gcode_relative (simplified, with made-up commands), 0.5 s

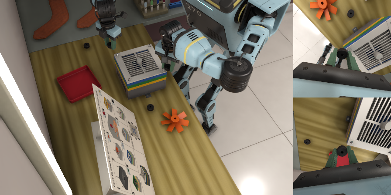R 488 -202 171, 0 0 -100, -16 99 0, 30. L 378 67 169, 0 -1 -100, 34 -94 1, 30. Base. Camera 1068 720 1240, -39 -44 -81, -76 65 0

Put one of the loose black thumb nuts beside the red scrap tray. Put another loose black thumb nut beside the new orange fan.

T1 G91 G1 X18.2 Y-76.3 Z-50.2 A0.0 B-0.6 C-52.0 S0.0
T2 G91 G1 X-2.9 Y55.0 Z-50.5 A0.2 B-0.2 C-52.3 S0.0
